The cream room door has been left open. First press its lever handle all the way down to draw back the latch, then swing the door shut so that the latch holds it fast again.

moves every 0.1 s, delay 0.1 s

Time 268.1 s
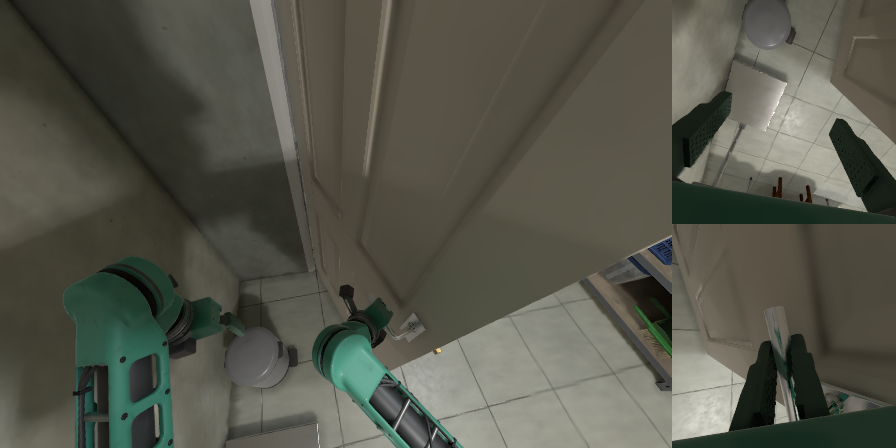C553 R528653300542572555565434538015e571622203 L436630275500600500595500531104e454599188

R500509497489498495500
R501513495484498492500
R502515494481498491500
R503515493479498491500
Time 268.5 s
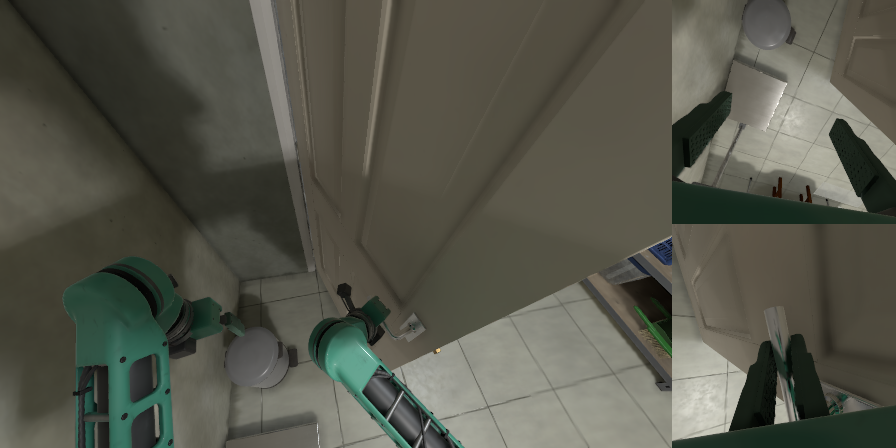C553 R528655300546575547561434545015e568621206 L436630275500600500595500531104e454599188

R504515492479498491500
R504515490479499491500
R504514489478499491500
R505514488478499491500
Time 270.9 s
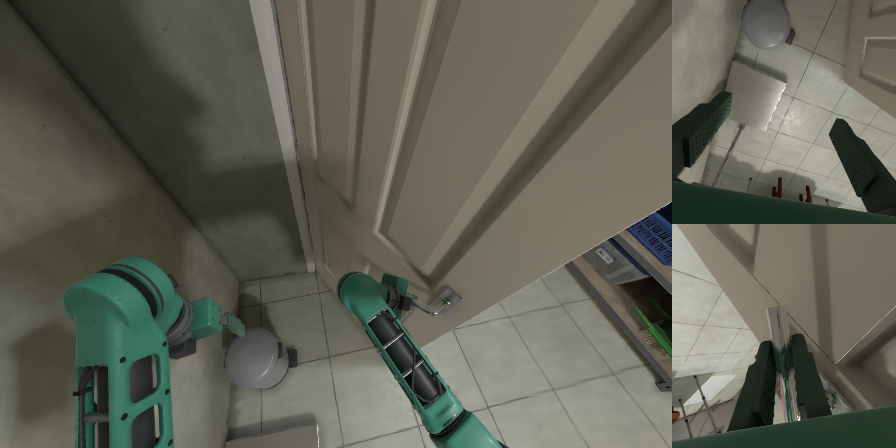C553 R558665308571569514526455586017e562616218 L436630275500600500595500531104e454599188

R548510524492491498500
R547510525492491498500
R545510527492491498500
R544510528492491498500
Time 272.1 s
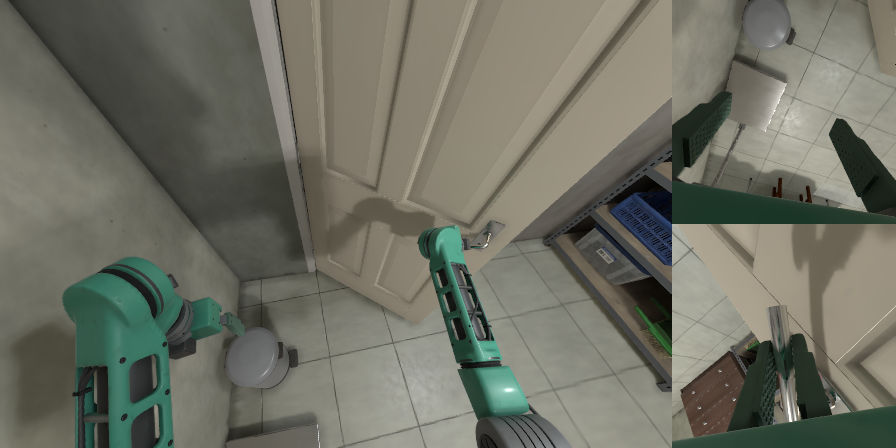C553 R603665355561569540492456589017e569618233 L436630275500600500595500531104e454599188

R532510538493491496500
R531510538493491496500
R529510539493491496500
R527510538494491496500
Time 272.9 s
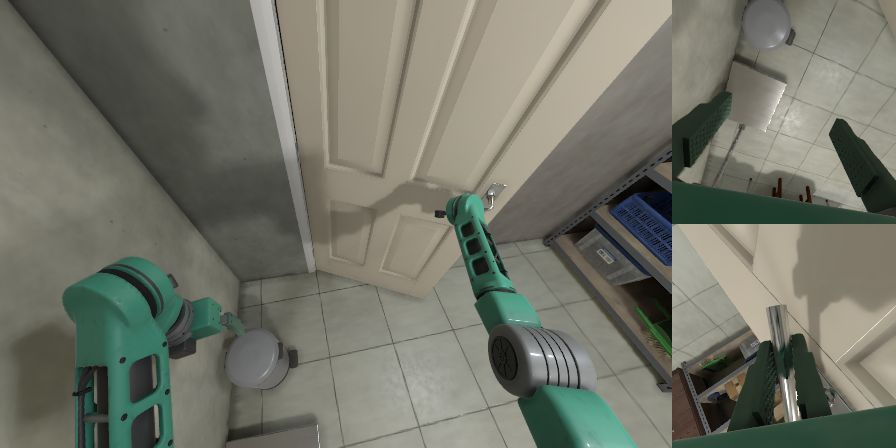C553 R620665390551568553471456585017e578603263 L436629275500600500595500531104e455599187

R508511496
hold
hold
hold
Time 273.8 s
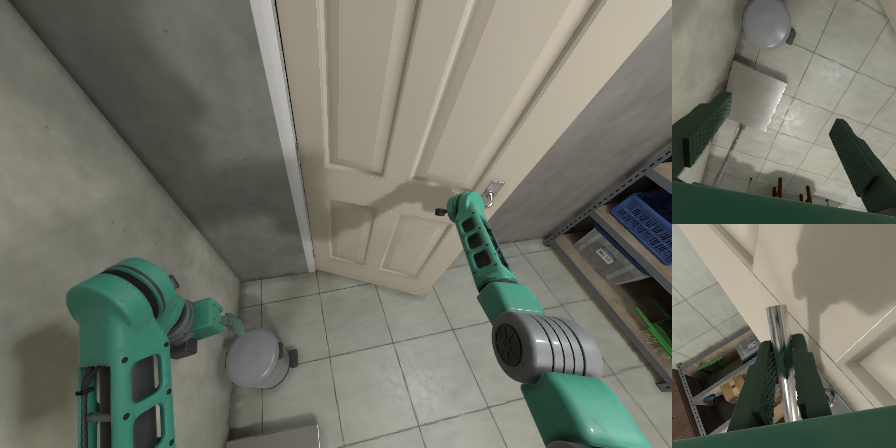C553 R621666392550568553470456585017e579599267 L436630275500600500595500531104e455600187

R509511485 B504496503
R510511483 B504496504
R510511482494501496500 B505495504
R509511480 B506494505
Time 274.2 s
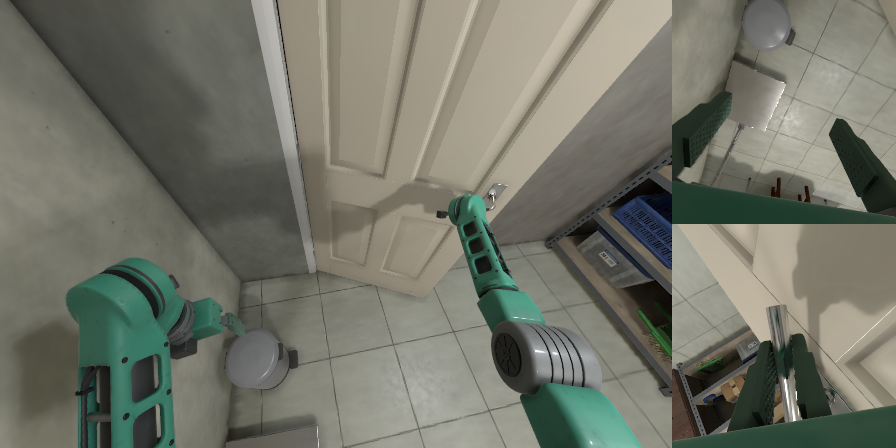C553 R622666389551568553471456585017e578602263 L436630275500600500595500531104e454600187

R509511479 B507493505
R510511478493501496500 B507492506
R510511477 B507491506
R510511476494501496500 B508491507
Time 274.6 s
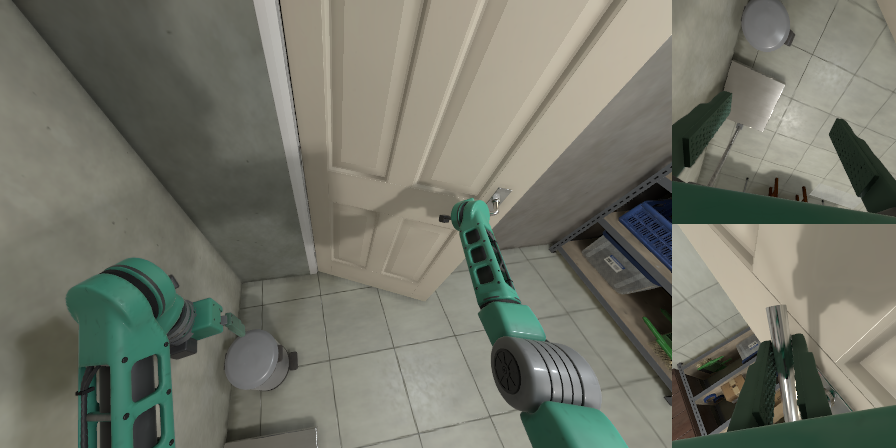C553 R623666383552568552473456585017e578605258 L436630275500600500595500531104e454600187

R511511475494501496500 B509491507
R511511474493501496500 B510490508
R511511473493501497500 B510489508
R510511472494501496500 B510489509
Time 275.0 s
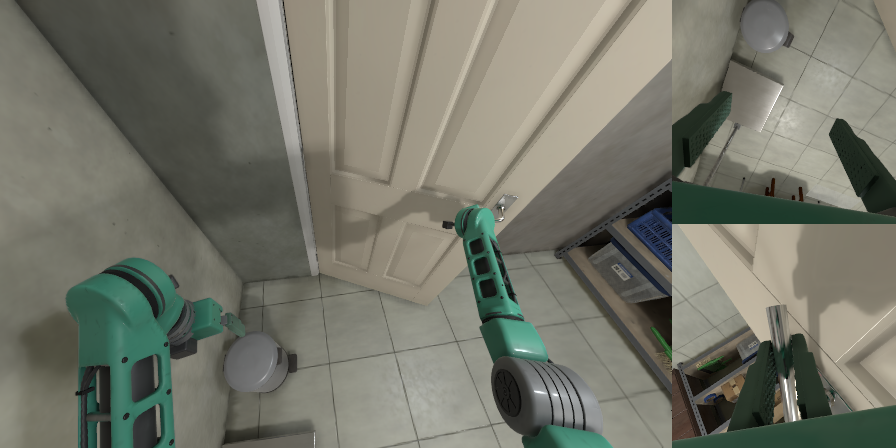C553 R624666376553568551475456586017e578609250 L436630275500600500595500531104e454600187

R510511471494501496500 B511488509
R510511470493501497500 B511488509
R510511470493502497500 B511488509
R510511469 B512488510
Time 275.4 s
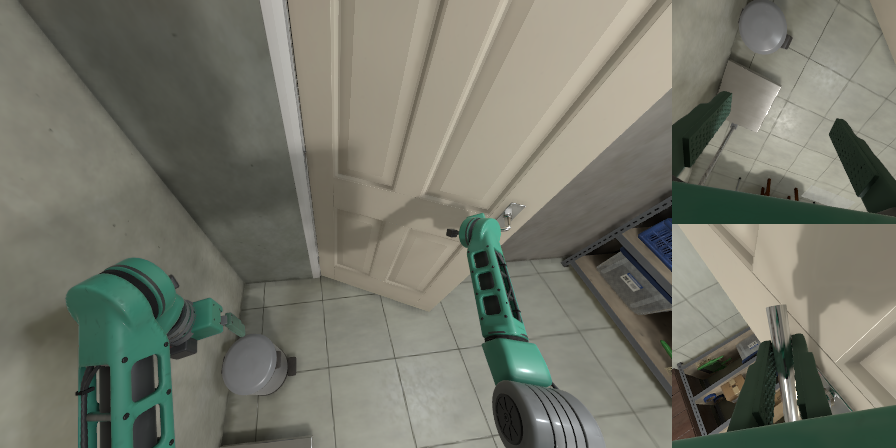C553 R626666367554568549477456587017e577613242 L436630275500600500595500531104e454600187

R510511469494501497500 B512487510
R509511469494501497500 B512487510
R509511470493501497500 B512487510
R509511469493501497500 B512487510
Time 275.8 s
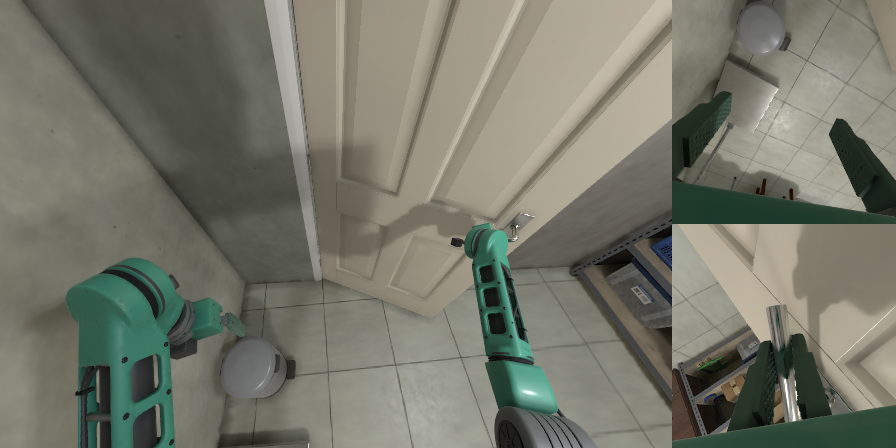C553 R627666357556568548480456587017e576617233 L436630275500600500595500531104e454600187

R508511470493501497500 B512487509
R507511469494501497500 B512488509
R508511470494501497500 B511488509
R507511470493501497500 B511488510
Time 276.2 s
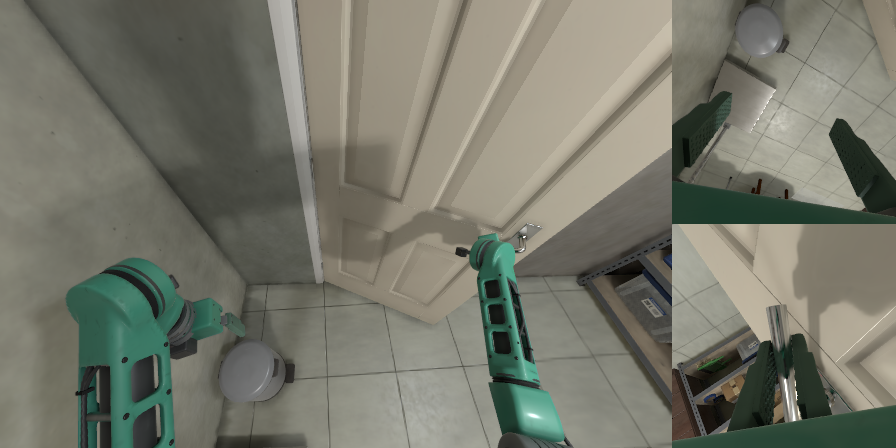C553 R629666348557568546482456588017e575619225 L436630275500600500595500531104e454600187

R507511471493501497500 B510488509
R506511472493501497500 B510489509
R506511473493501497500 B510490508
R506511473493501497500 B510490508
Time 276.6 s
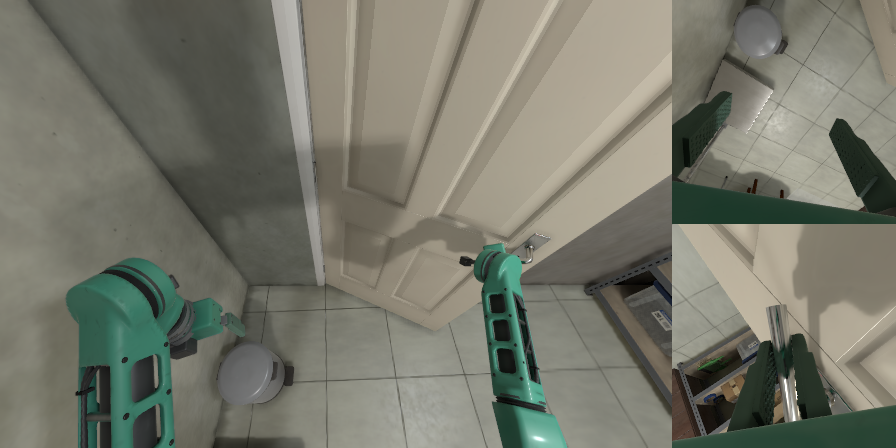C553 R630666339558568544484456588017e574620218 L436630275500600500595500531104e454600187

R505511475493501497500 B509490507
R505511476 B508491507
R505511477493501497500 B508492506
R505511478 B507493506
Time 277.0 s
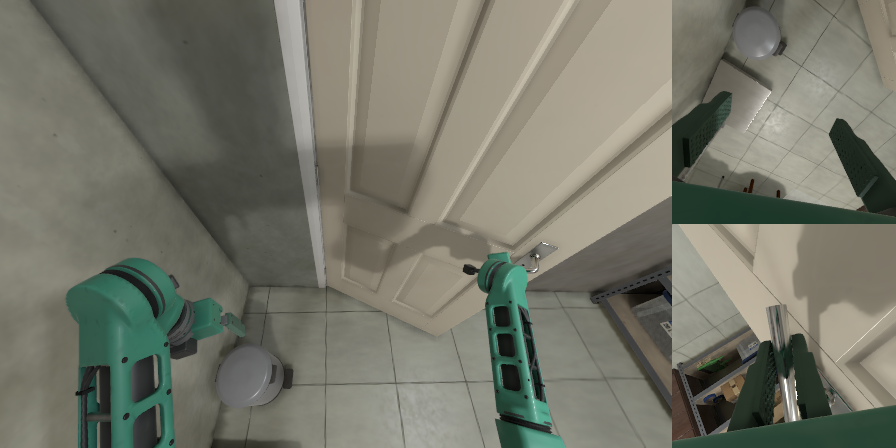C553 R630666332559568543486456589017e573621212 L436630275500600500595500531104e454600187

R504511480 B506493505
R504511482493500497500 B505494505
R504511483493500497500 B505495504
R504511485 B504496503
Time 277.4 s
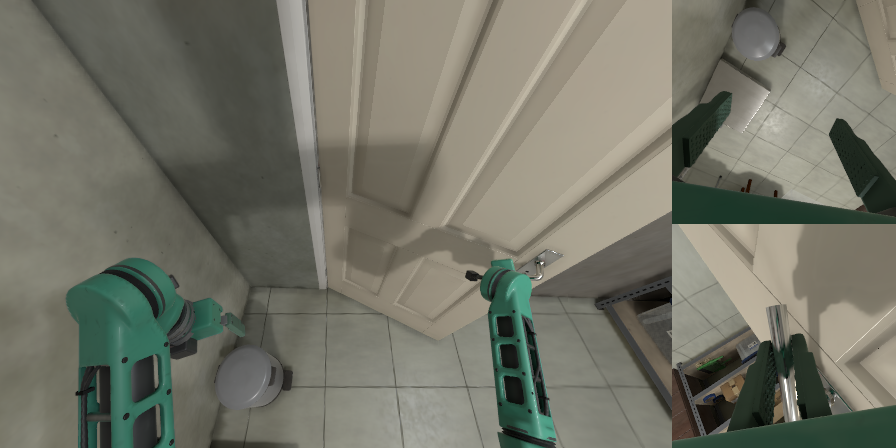C553 R631666327560568542487456589017e572621207 L436630275500600500595500531104e454600187

R503511486493500498500 B503497502
R503511488 B502498502
R503511489
hold
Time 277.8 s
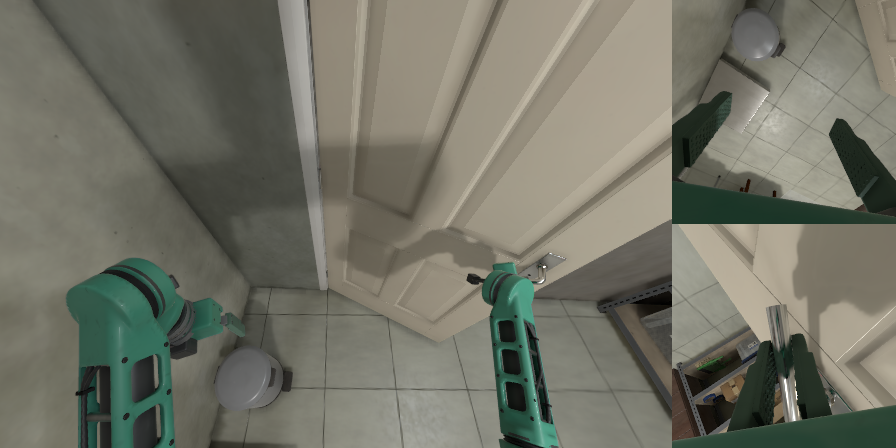C553 R631666325560568542488456589017e571621205 L436630275500600500595500531104e454600188

hold
hold
hold
R507506499497499499500
R513510502494497497500
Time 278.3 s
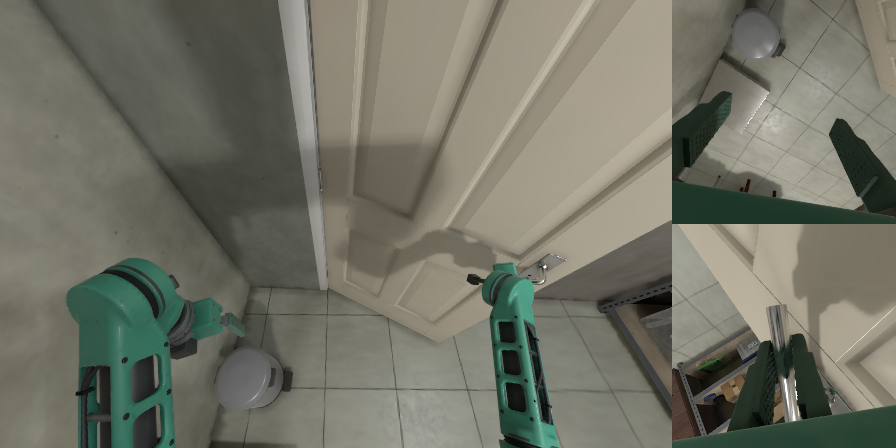C553 R631666325560568542488456589017e571621205 L436630275500600500595500531104e454600188

R518511511493495497500
R522512518492494497500
R525512527492492497500
R527512534492491496500
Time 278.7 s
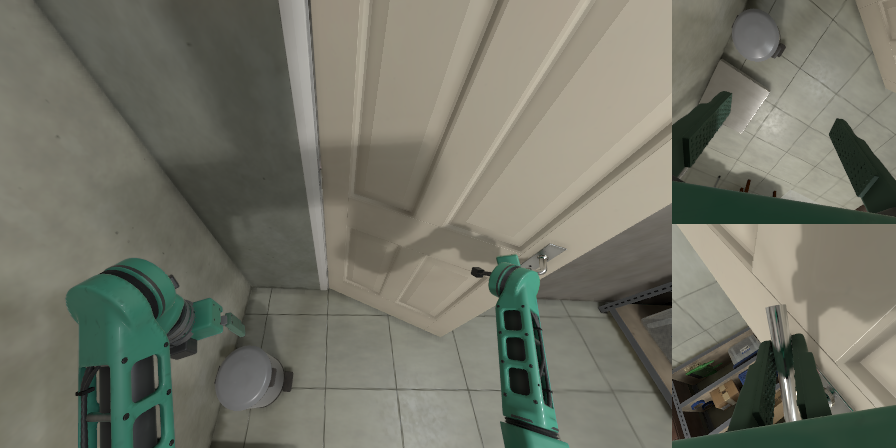C553 R636666333557568546483455588017e573621211 L436630275500600500595500531104e455600187

R528512539493490496500
R527512541493490496500
R524512541493491497500
R522511540493491498500
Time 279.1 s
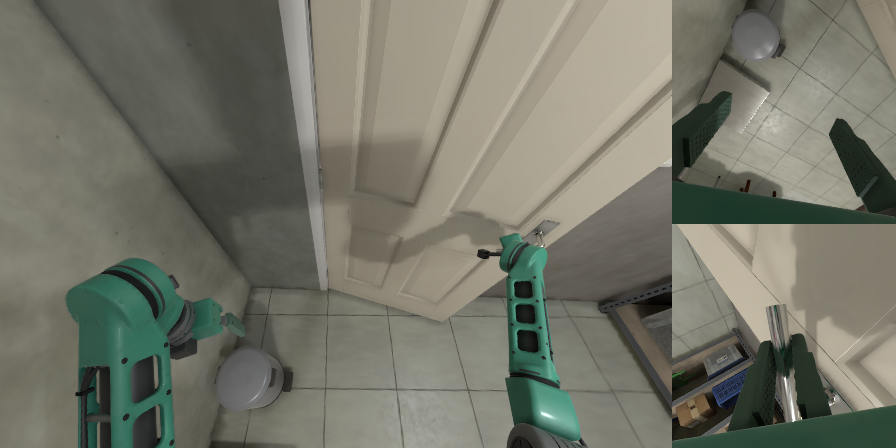C553 R644666354551568553471455585017e580619228 L436630275500600500595500531104e455600187

R519511541494491499500
R516510541495490500500
R513509539496491501500
R510509534496491502500
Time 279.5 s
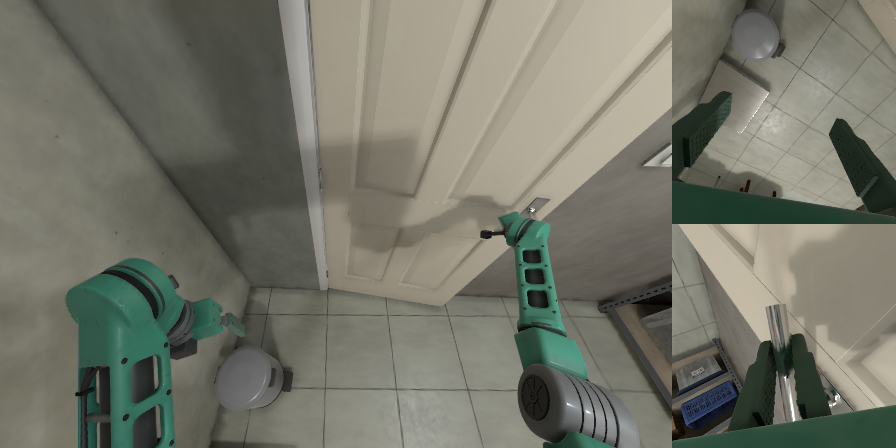C553 R650666374543569558462455581017e588610247 L436630275500600500595500531104e455600187

R508508528496492502500
R507507524496493501500
R506507519496494500500
R505507514496494499500
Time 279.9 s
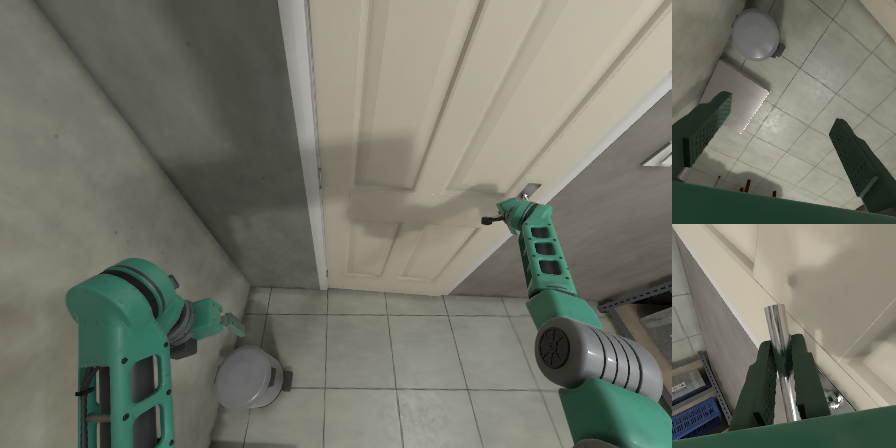C553 R651666388535571561458453578016e595599263 L436630275500600500595500531104e455600188

R504507506
R503506501e504491509
R501505498498499499500
R499502498499502501500
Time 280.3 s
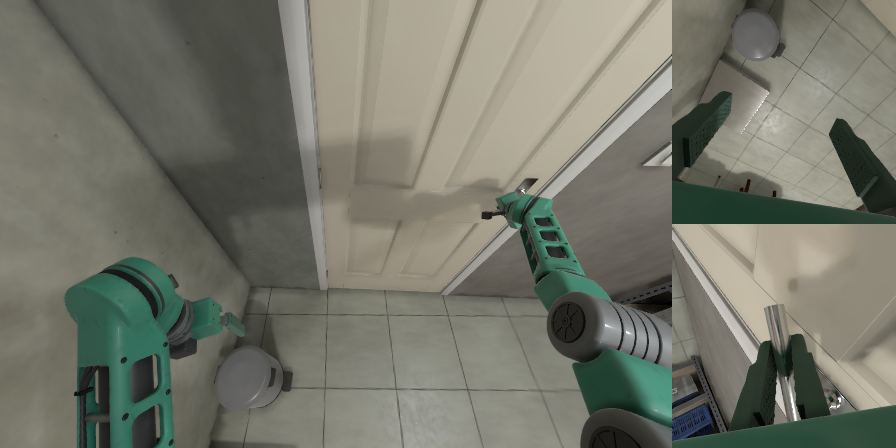C553 R652665393532572562457453577016e598590270 L436630275500600500595500531104e454599188

R496496500501506505500
R493490502502510507500
R493485504504513508500
R493482505505514508500
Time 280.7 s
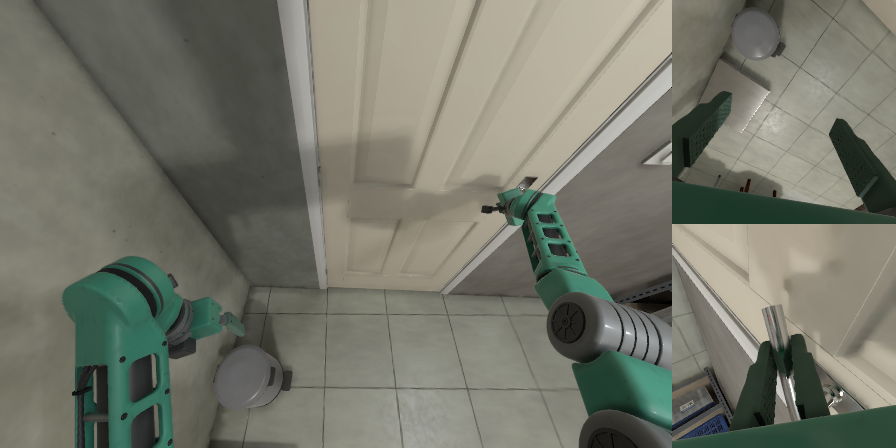C554 R650662394530573562470446578016e597590270 L436629275500600500595500531104e454599188

R495480504505514508500
R496479504505513508500
R498482504504511505500
R500487504503507502500
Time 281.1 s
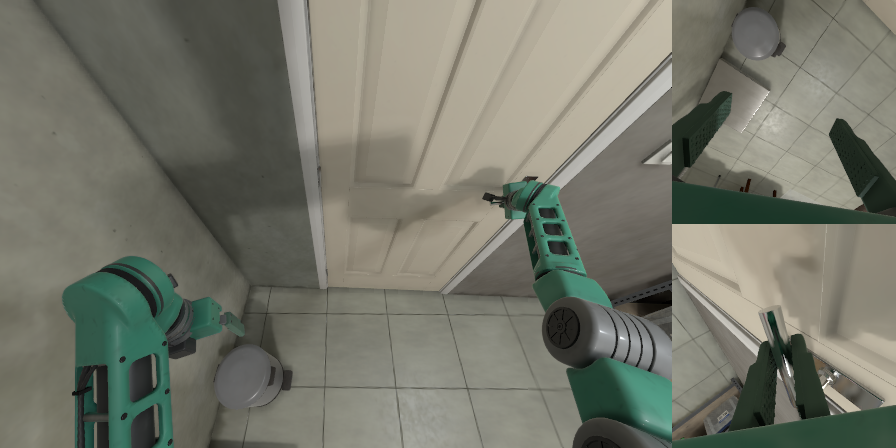C554 R648656394529574561492438578016e596591269 L436629275500600500595500531104e454599188

R500491504502504500500
hold
hold
hold
R500495501501502497500
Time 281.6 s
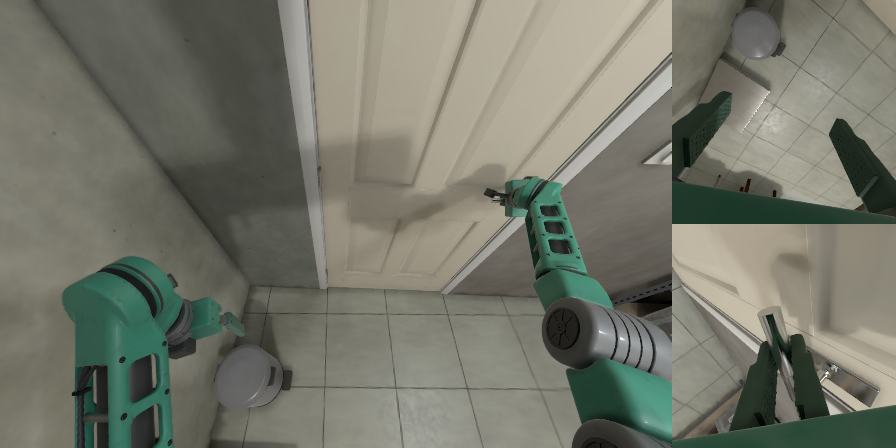C554 R648654394529574560497437578015e595591269 L436629275500600500595500531104e454599188

R500495498
R499496494501503497500
R499497493
R498498493
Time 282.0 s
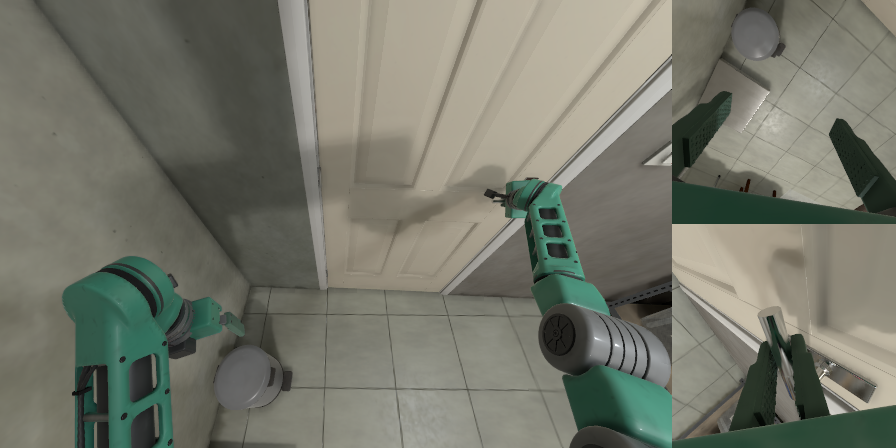C553 R648654393531573561499436577015e595594267 L436629275500600500595500531104e454599188

hold
R498500493
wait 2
R498501493498500498515
hold
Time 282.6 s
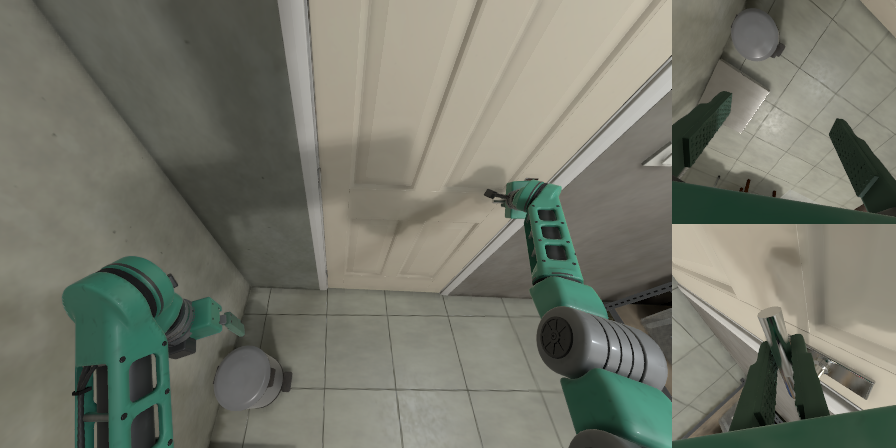C553 R648653393532572561500435576015e594595266 L436629275500600500595500531104e454599188

hold
hold
R499502493
hold
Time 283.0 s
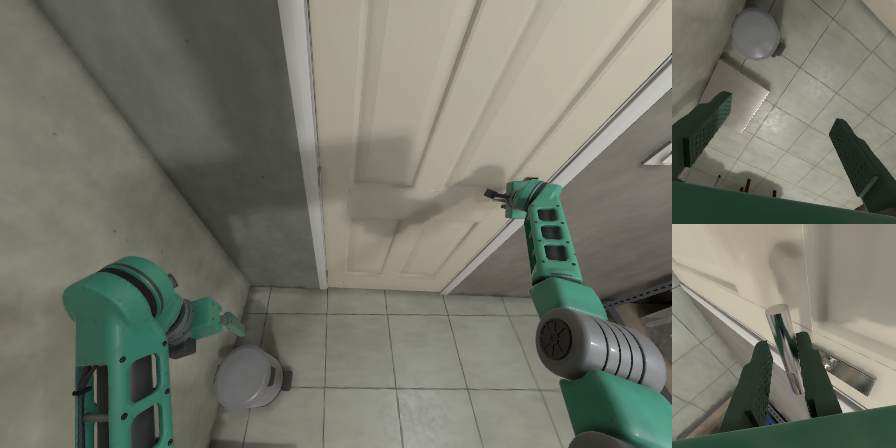C554 R647653392532573560500436577029e594595266 L436630275500600500595500531104e454599188

R500498499500500499514
R498495496
R496489492
R493483487
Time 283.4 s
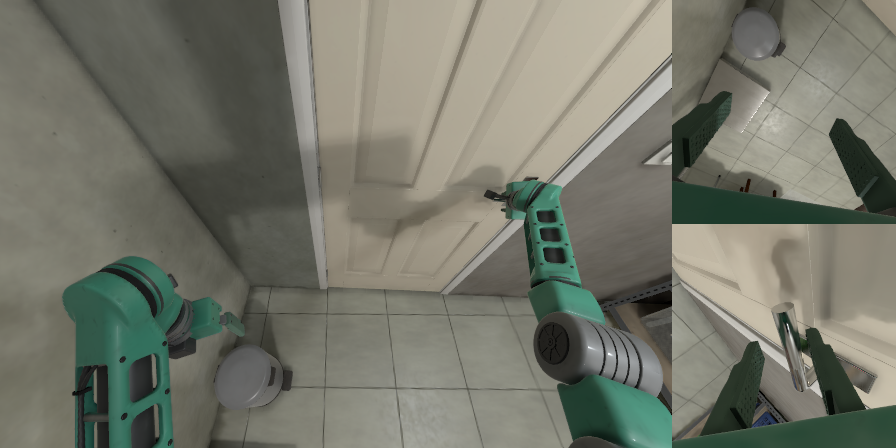C554 R647652390533573560499437577045e593596264 L436630275500600500595500531104e454599188

R490477482
R488473478
R487470476
R486470475
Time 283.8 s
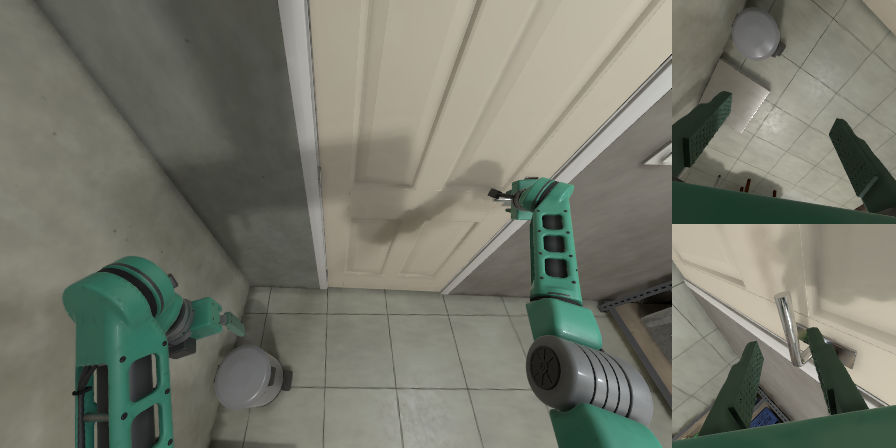C554 R643643383533572560499436577045e590602257 L436629275500600500595500531104e454599188

R488474479
R492482485
R496490492
R498495497
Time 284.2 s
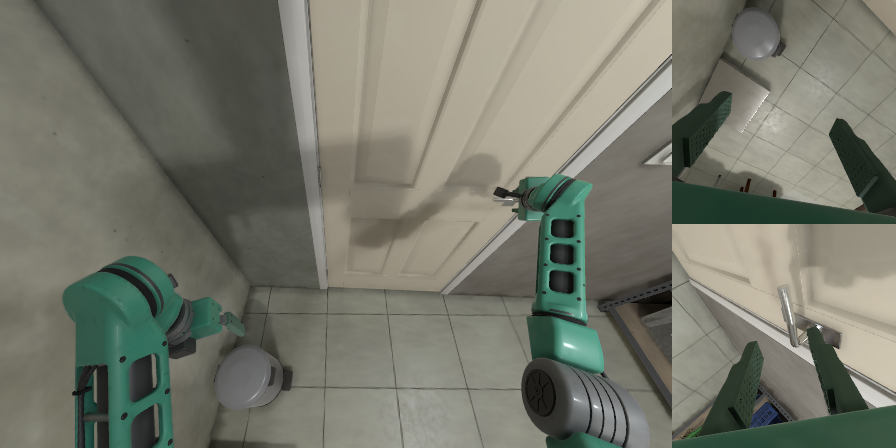C554 R639634375533572560499436577045e587605249 L436629275500600500595500531104e454599188

hold
hold
hold
hold
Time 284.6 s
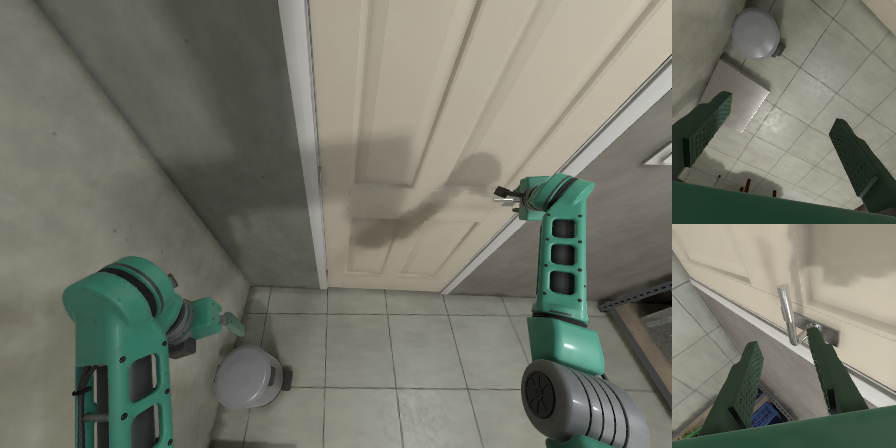C554 R638633375533573560499436577045e587605249 L436629275500600500595500531104e454599188

hold
hold
hold
hold
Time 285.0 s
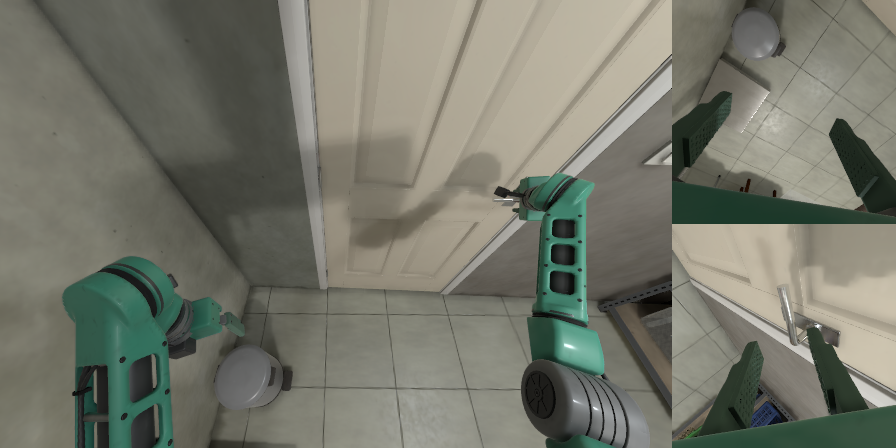C554 R638633375533573560499436577045e587605249 L436629275500600500595500531104e454599188

hold
hold
hold
hold
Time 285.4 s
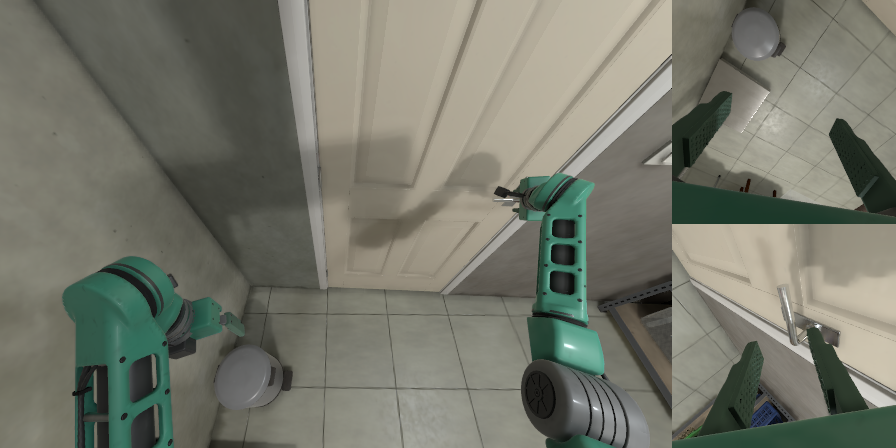C554 R638633375533573560499436577045e587605249 L436629275500600500595500531104e454599188

done
